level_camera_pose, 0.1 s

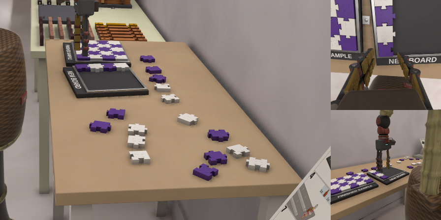R -235 561 1821, 0 100 0, 33 0 -94, 57. Base. Camera 659, 3 39 92, 100 -9 0
R441640705500600500533500406057 B500500500

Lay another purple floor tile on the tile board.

R441633705500600500533500406057
